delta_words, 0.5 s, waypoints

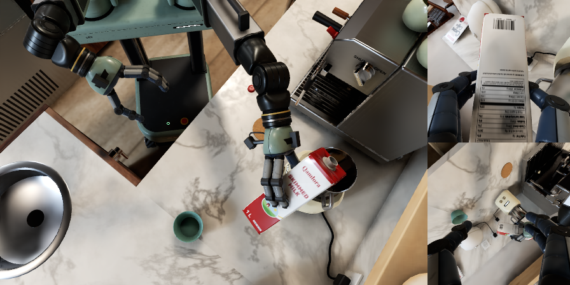R -163 609 308, 77 58 -28, 63 -59 50, 93, tips 0 -56 146, 12 54 147, -12 54 147. L 148 603 84, 16 42 -89, 64 64 42, 62, tips 0 43 145, 12 -36 147, -12 -36 147. Camera 894, -1 95 32, 100 1 0

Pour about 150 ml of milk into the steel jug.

R right 0 open 1t500500500i500500500m500500500 L right 18 up 1 near 24 tipnear 10 ccw 8 tipleft 15 close 15t500470493i500523495m500521495
